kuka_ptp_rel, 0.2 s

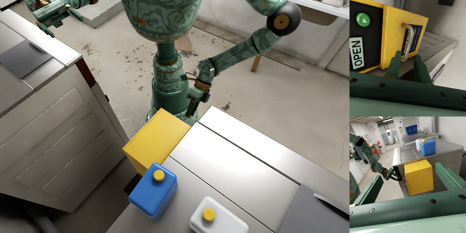R joints 14 25 -7 108 -99 87 -86, 401 -106 1329, 9 99 -7, 100 -9 -1, 110. L joints 6 71 -73 114 -12 -51 -153, 278 361 1012, 63 1 -77, -77 0 -63, 26. Torso joints 628. Camera 680 640 1774, -39 -36 -85, -61 79 -5

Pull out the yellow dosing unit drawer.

L: PTP_REL {A1 1.76, A2 -3.39, A3 -0.11, A4 -5.04, A5 0.29, A6 2.52, A7 -1.87}
